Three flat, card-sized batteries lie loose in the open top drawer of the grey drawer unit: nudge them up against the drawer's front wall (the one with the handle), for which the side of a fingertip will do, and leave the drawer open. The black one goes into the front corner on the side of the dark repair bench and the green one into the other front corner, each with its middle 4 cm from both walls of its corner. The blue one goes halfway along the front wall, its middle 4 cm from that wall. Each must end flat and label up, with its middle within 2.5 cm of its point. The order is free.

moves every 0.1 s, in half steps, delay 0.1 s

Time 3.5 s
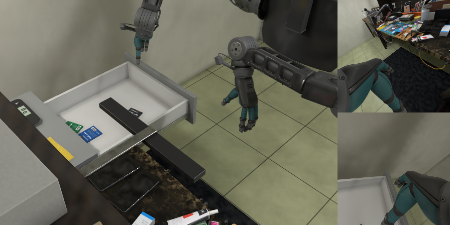C542 R470718582489599488497511599096t515488623i521606624m504606625r487607622e511633637 L554713484474596507454481587096t515512623i521394624m504394625r487393622e622662444

hold
Rm500498500
Ri498500500m500481499r500489501
Ri496500500m500456485r500458494
Ri495500500m502444462r502436467
Ri496500500m502457456r503447447
Rm502480467r502475456
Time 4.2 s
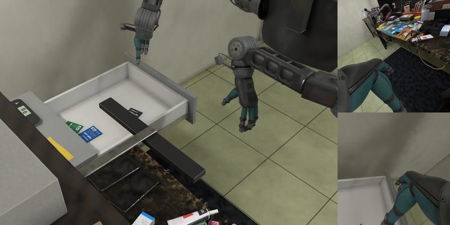C542 R470718582489599488497511599077t515488623i517605624m505554601r488552605e511633637 L554713484474596507454481587096t515512623i521394624m504394625r487393622e622662444

Rm501495486r501495477
Rm500499493r500499493
Rm500500495r500500495
Rr500501496 B502500504
B507500515
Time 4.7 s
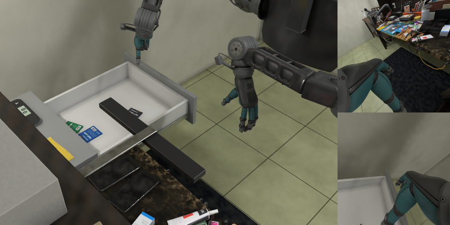C542 R470718582489599488497511599072t515488623i515605624m506543575r490539568e511633637 L554713484474596507454481587096t515512623i521394624m504394625r487393622e622662444

B514500529
B522499544
B528499556
B533498565
B536495571
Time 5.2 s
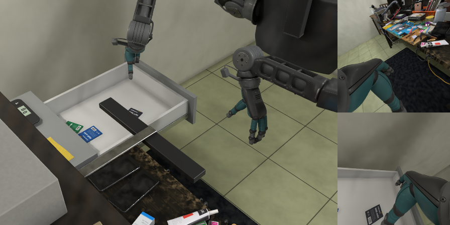C542 R461718552491599487482511598072t515488623i515605624m506543574r490540566e497633616 L559713467473596504442481579096t515512623i521394624m504394625r487393622e631662439

B537493574
B536492574
B533490570
B529489564
B525490554
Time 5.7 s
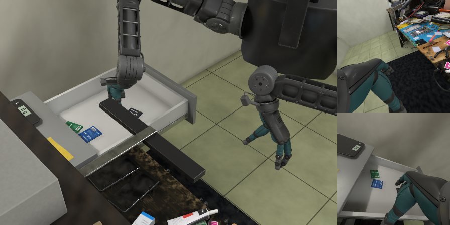C542 R455718496494599485457511590072t515488623i515605624m506543574r490540566e472633568 L572713440473596496423481561096t515512623i521394624m504394625r487393622e649662432

B519492542
B512494528
B505497513
hold
hold
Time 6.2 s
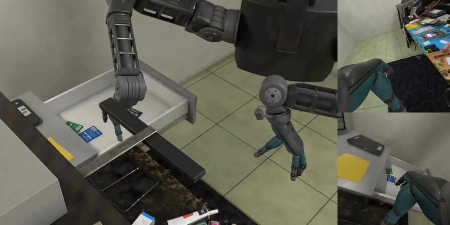C542 R456718474496599485447511584072t515488623i515605624m506543574r490540566e464633542 L578713431474596493417481552096t515512623i521394624m504394625r487393622e657662432

hold
hold
hold
hold
hold
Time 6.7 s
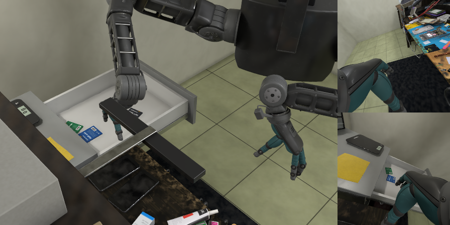C542 R456718475496599484448511584072t515488623i515605624m506543574r490540566e464633543 L578713432474596493417481552096t515512623i521394624m504394625r487393622e657662432

hold
R482512516498496504500t500503501i500494501
R461528533494492508500t500512501i500483501
R448540549493488510500i500484501
R444546556492486512500t500513500i500487500e492542573
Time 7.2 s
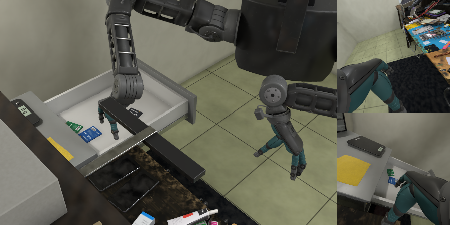C542 R450722479493598482444512582059t515495625i515594625m506543574r490540566e463636547 L578713431474596493417481552096t515512623i521394624m504394625r487393622e657662432

R442552557492486512500t500511500i500487500e504506554
R438556560495484511500t500513500i500487500e514470532
R435556563497484512500t500514500i500487500
R436558566498484510500t500512500i500488500
R437558564499484508500t500510500i500489500
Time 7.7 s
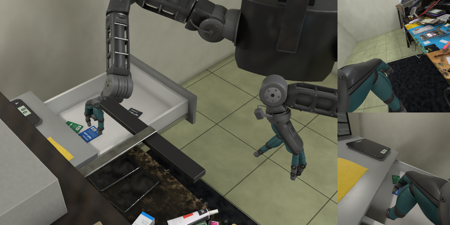C542 R434736494487596475432509573030t515514624i515574625m506543574r490540566e464636560 L578713431474596493417481552096t515512623i521394624m504394625r487393622e657662432

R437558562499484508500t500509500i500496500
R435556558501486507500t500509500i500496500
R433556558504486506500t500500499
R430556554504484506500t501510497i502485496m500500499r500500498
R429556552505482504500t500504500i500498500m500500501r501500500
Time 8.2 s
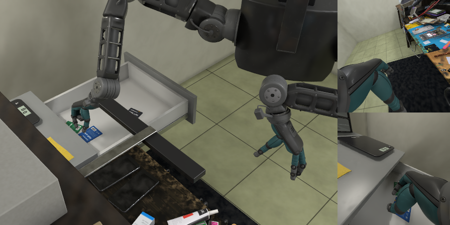C542 R416752510485595474422505562015t515524624i516566625m506543574r490540566e464636561 L578713431474596493417481552096t515512623i521394624m504394625r487393622e657662432

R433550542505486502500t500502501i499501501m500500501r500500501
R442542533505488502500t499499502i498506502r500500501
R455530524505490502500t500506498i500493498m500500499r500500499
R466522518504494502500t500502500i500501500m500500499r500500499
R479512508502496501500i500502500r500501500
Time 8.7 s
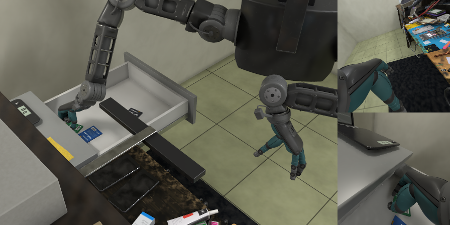C542 R401763519486596477415501552006t515531624i516560624m506543574r490540566e461645562 L578713432474596493417481552096t515512623i521394624m504394625r487393622e657662432

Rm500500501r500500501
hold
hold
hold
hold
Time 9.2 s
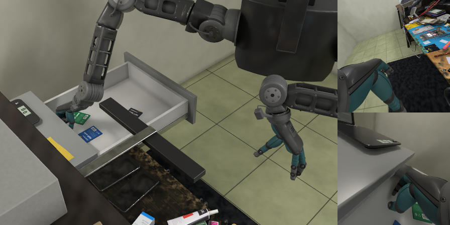C542 R399764520487596477414500551009t515529624i515564625m506543575r490540566e461646562 L578713431474596493417481552096t515512623i521394624m504394625r487393622e657662432

hold
hold
R506494520513496495500
R513490539527494488500
R514490543533492484500
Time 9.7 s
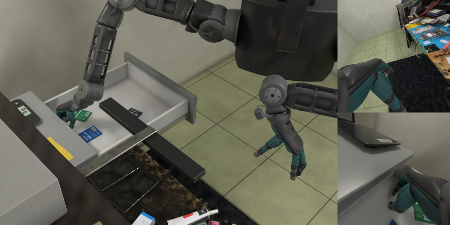C542 R400763523489598483413499550009t515529624i515564625m506543575r490540566e461645562 L578713432474596493417481552096t515512623i521394624m504394625r487393622e657662432

R513496539533494484500
R513498534534494482500
R514500532532494482500
R510502531527494484500
R508502527522496486500
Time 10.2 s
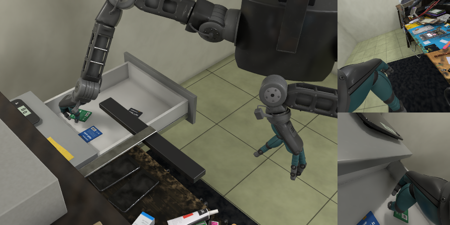C542 R405762534505599512410499544009t515529624i515564625m506543575r490540566e461642559 L578713431474596493417481552096t515512623i521394624m504394625r487393622e657662432

R506502516513498490500
hold
R500500500
hold
R500504500
R503522503502500501500
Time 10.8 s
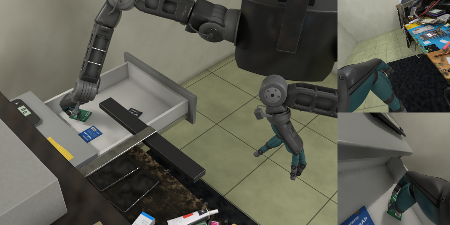C542 R406763537510597520410500543009t515529624i515564625m506543575r490540566e461643558 L578713432474596493417481552096t515512623i521394624m504394625r487393622e657662432

R506542505503498499500
R505544502
R502532501
R500516500
hold
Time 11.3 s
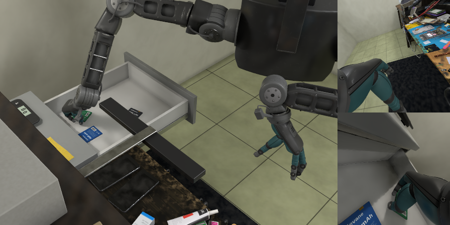C542 R407771537510597521409500542009t515529624i515564625m506543575r490540566e460651560 L578713432474596493417481552096t515512623i521394624m504394625r487393622e657662432

hold
hold
R505504513508500497500
R508504526516502494500t502501500i499501501
R516504538519502491500
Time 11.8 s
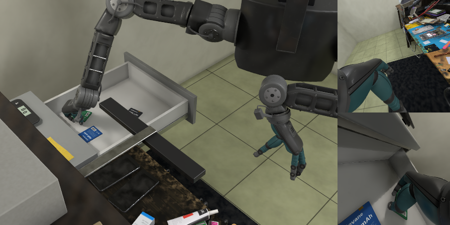C542 R407771539512596525409500542010t515529624i515564625m506543575r490540566e460652560 L578713431474596493417481552096t515512623i521394624m504394625r487393622e657662432

R523504547522504490500
R531506558525504487500
R538506563528506486500i500499499
R541506564528506486500
R545506566525504487500t500499500
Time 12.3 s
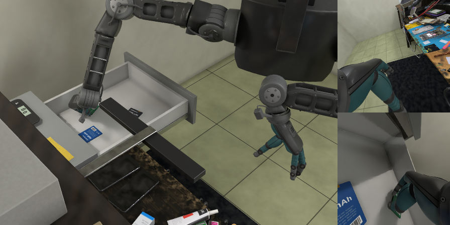C542 R414771553522587544411500546008t515530624i515564625m506543575r490540566e460653560 L578713431474596493417481552096t515512623i521394624m504394625r487393622e657662432

R548506565521504487500
R551504562517504490500
R554504561515504491500
R557502558511504494500t501498501
R556502556509502495500
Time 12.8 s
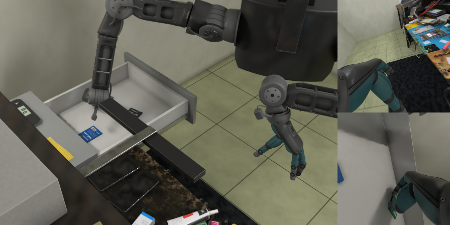C542 R426771569531577556413500548008t515530624i515563625m506543575r490540566e460651559 L578713431474596493417481552096t515512623i521394624m504394625r487393622e657662432

R557502554506502496500
R559502555
R558500556
R554502555
R550502551
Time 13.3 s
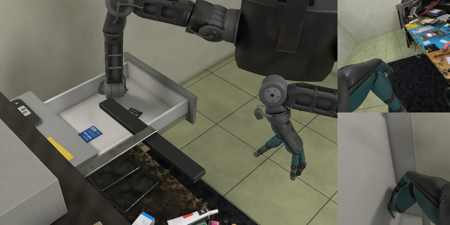C542 R441771584533574558413500549010t515529625i515564625m506543575r490540566e460646557 L578713431474596493417481552096t515512623i521394624m504394625r487393622e657662432

R543500545
R535500540
R524500530502500501500
R515502520t501500500
R509502510
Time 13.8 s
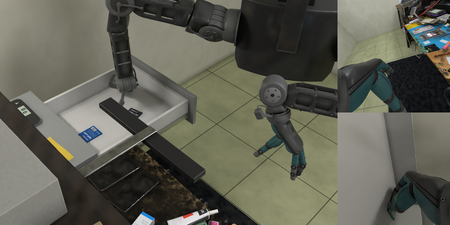C542 R450771593533574559413500549010t515529625i515563625m506543575r490540566e461644556 L578713431474596493417481552096t515512623i521394624m504394625r487393622e657662432

Ri500501501
hold
Rt499500500
hold
R506502507501500498500t498500499i499502500
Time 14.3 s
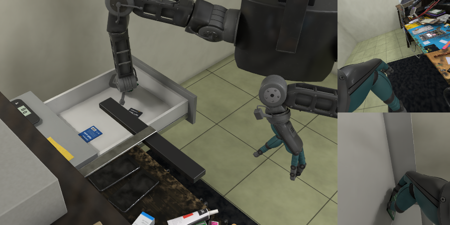C542 R450771594533574559413500549009t517529625i515563625m506543575r490540566e461644555 L578713431474596493417481552096t515512623i521394624m504394625r487393622e657662432

R504490502
R500480491501502498500i499502500
R493476466500510500500t499500500i500501500
R493478442502518501500t500492501i500508500
R496480420502526501500t500488501i500511500
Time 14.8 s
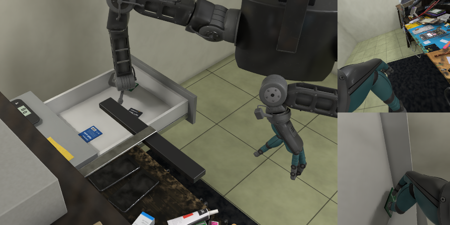C542 R450767590536574557416500554010t515529624i515565626m506543575r490540566e461641554 L578713432474596493417481552096t515512623i521394624m504394625r487393622e657662432

R499482408501530498500
R504486403501532498500
R504492401500534500500
R506498402497534501500
R506504407497532503500
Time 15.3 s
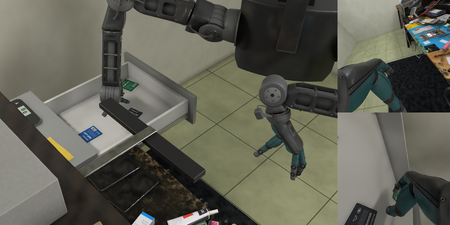C542 R451763564551573545434500575027t515517625i515576626m506543575r490540566e461643556 L578713432474596493417481552096t515512623i521394624m504394625r487393622e657662432

R505510419497528503500
R503512434498524504500
R500512450499518502500
R499510467497512501500
R500506485
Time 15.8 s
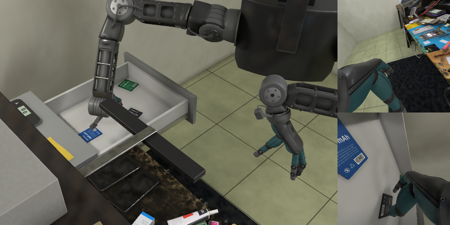C542 R452765546557575532452500587027t515517625i515576626m506543575r490540566e459657561 L578713432474596493417481552096t515512623i521394624m504394625r487393622e657662432

R500502496
hold
hold
R495512496498502504500
R491522491498504505500
R494526495
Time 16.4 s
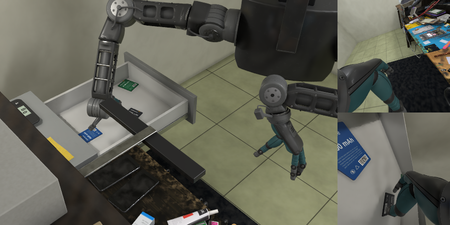C542 R452767544557576530453500588027t515517625i515576626m506543575r490540566e459660562 L578713432474596493417481552096t515512623i521394624m504394625r487393622e657662432

R501522498
R511514500500504500500
R521506503502510496500
R535504505502516495500
R548504506502520495500
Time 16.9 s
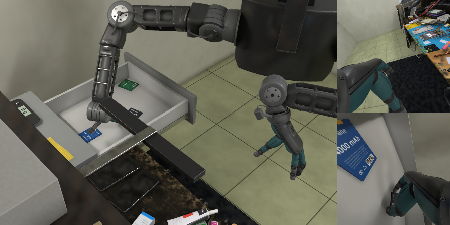C542 R453771543558577527457500590027t514517625i515576626m506543575r490540566e460667564 L578713432474596493417481552096t515512623i521394624m504394625r487393622e657662432

R562502508502522495500t501500500
R571502508502524495500
R574502506502522496500t502500500
R574502506501520498500
R574502506501514498500
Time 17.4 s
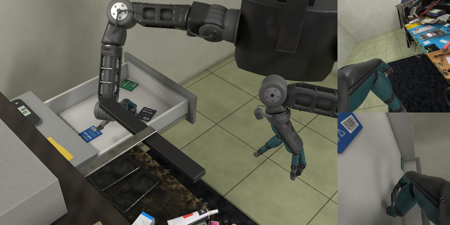C542 R469771544565574517475500597027t514518625i515576626m506543575r490540566e459662563 L578713432474596493417481552096t515512623i521394624m504394625r487393622e657662432

R574502506501510498500
R574502506500506500500t503499500
R571502508500504500500
R560502507
R550502507e499498493
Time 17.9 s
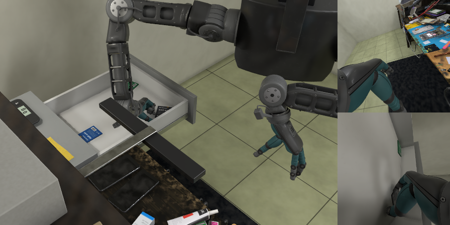C542 R487771546567574511484500599027t514517624i515576625m506543575r490540566e459657561 L578713432474596493417481552096t515512623i521394624m504394625r487393622e657662432

R540502504t503500500e499500493
R540504504t501500500e500508500
R536508503t499501500
R531510503
Rt499500500
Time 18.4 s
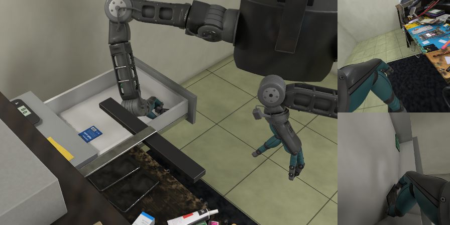C542 R495770547567574512483499599028t516517624i514577625m506543575r490540566e459657560 L578713431474596493417481552096t515512623i521394624m504394625r487393622e657662432

Rt499500500
R498502499
R495492498i502499500
R485480495497498501500
R463474490497490503500
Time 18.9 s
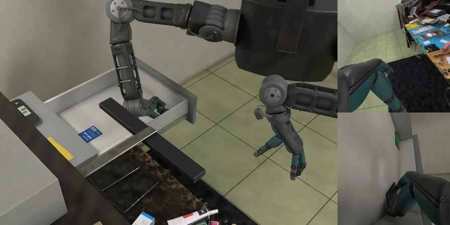C542 R496770547567573511484499599027t515517624i515577625m506543575r490540566e459656560 L578713432474596493417481552096t515512623i521394624m504394625r487393622e657662432

R443474486496478505500t500494500i500506500
R429474477497470507500t500491500i499509500
R421474471496464509500
R418478468493462510500i500504500
R417482465493464510500
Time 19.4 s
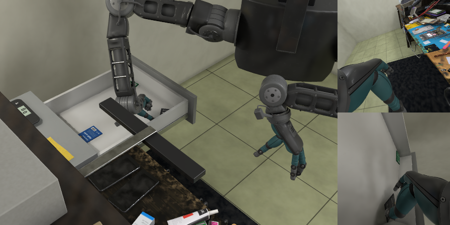C542 R480763543560577522464501593038t515510624i515584625m506543575r490540566e460649557 L578713432474596493417481552096t515512623i521394624m504394625r487393622e657662432

R420486462493464510500
R423490461492464512500
R426496460491464511500e499500488
R426498459489464510500
R426500459489464510500
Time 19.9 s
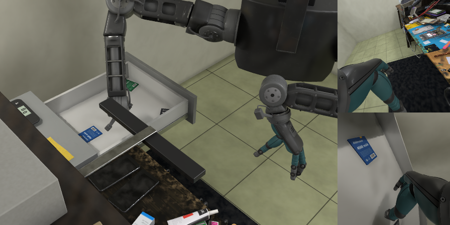C542 R458760533543584533436503576040t515509624i515585625m506543575r490540566e460648555 L578713432474596493417481552096t515512623i521394624m504394625r487393622e657662432

R426504459488464512500
R428506459486464511500
R428508459486464511500
R428510459486466511500
R429514462484466511500
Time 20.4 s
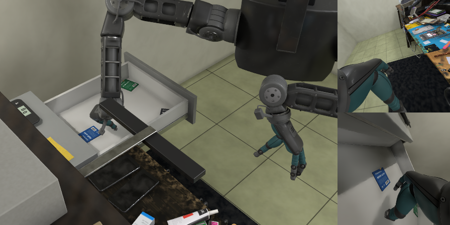C542 R438761522523591535414503551040t515509624i515585625m506543575r490540566e459649553 L578713432474596493417481552096t515512623i521394624m504394625r487393622e657662432

R434514466485468509500
R439514469485470509500
R452512474486476507500
R466508483489482504500
R482506492
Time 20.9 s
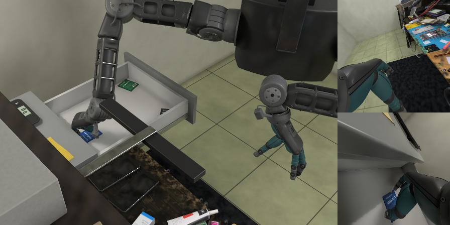C542 R421765513508596527403501525040t515509624i515585625m506543575r490540566e459651554 L578713432474596493417481552096t515512623i521394624m504394625r487393622e657662432

hold
hold
hold
R504510500
R507522499
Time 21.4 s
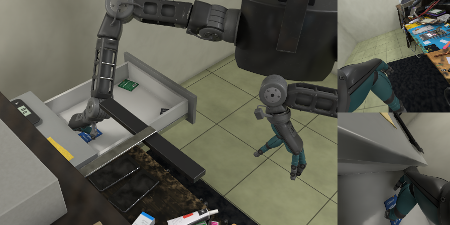C542 R419766512506597525402500522040t515509624i515585625m506543575r490540566e459652554 L578713432474596493417481552096t515512623i521394624m504394625r487393622e657662432

R509528500502500501500
R505524502
R506514511504502500500
R511504520510506498500
R520504533515512496500
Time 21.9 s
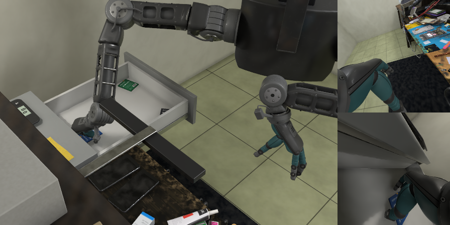C542 R420771512506596527402500522040t515508624i515585625m506543575r490540566e458659556 L578713432474596493417481552096t515512623i521394624m504394625r487393622e657662432

R529504543518514495500
R535504555523516493500
R540504564526520490500t501501500
R542506569526522490500
R542504569525520489500
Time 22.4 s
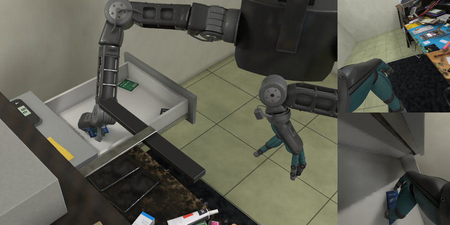C542 R427771525516590542406500535040t515509624i515585625m506543575r490540566e458659554 L578713431474596493417481552096t515512623i521394624m504394625r487393622e657662432

R545504570522520490500i500499500
R545504570520522489500
R546504569517522490500
R547504567515522491500
R550502566511524494500
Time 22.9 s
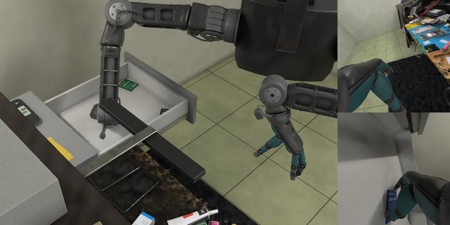C542 R439771542532579553415500552040t515509624i515585625m506543575r490540566e458659556 L578713431474596493417481552096t515512623i521394624m504394625r487393622e657662432

R552502565509524495500
R555502564506526496500
R556502562503528497500
R556500560501528498500t502500501
R557500558500530500500
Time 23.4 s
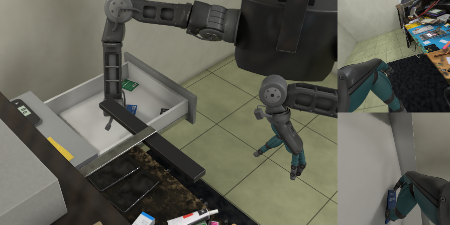C542 R453771558547574548429500570040t514509624i515584625m506543575r490540566e459653554 L578713431474596493417481552096t515512623i521394624m504394625r487393622e657662432

R559500555500532500500
R556500551500532500500
R550502544500528500500t501502500i500496500m500500499
R540502538502524501500t501507500i501491500m500500497r500500498
R530500526502518501500t501510499i501489499r500500497
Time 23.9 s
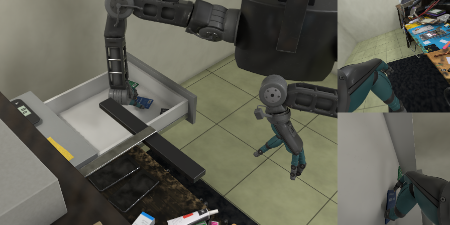C542 R468771572559574533450501587040t514509625i515584625m506543575r490540566e460647553 L578713432474596493417481552096t515512623i521394624m504394625r487393622e657662432

R521500518500512500500t501506500i500494500m500500497
R511502509t501507499i500495499m500500497r500500497
Rt501503499i500501500m500500497r500500497
Rt500506499i500498500m500500497
Rt500504500i500497500m500500497r500501498
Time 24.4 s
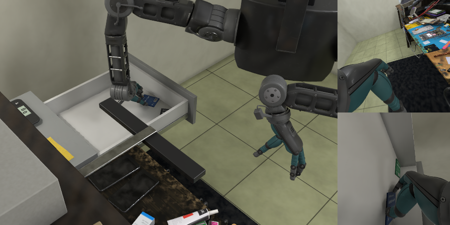C542 R472771575561574527459500591030t515515624i515576625m506543570r490540562e460645553 L578713431474596493417481552096t515512623i521394624m504394625r487393622e657662432

R504500502t500502500i500498500m500501499
R498490499t500501500m500500501r500501500
R493476497503498499500i500499500m500500502r500500502
R483460495506496501500t500496500i500507500m500500506r500499506
R475446493513496501500t500494500i500508500m500500506
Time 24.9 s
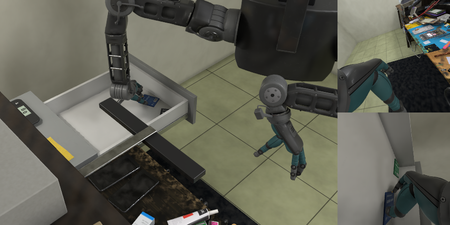C542 R472769575562574528459500591028t515516624i515575625m506544569r490541561e461643552 L578713432474596493417481552096t515512623i521394624m504394625r487393622e657662432

R470430493520494504500t500483500i500519500
R470418493524490504500t500476499i500524499
R468412492528490506500t500478499i500520499e519452458
R466412492527490508500i500512499e522454455
R468412492527488508500
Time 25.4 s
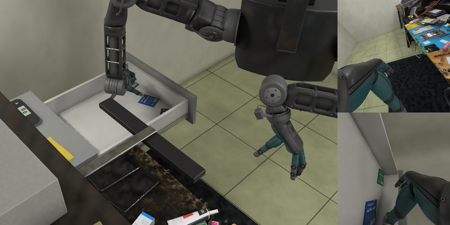C542 R464749574556570545453482587065t515493624i515602625m506544574r490540566e464632545 L578713432474596493417481552096t515512623i521394624m504394625r487393622e657662432

R468414492525488507500
R472426494521490507500
R477442497517494505500
R487466499
hold
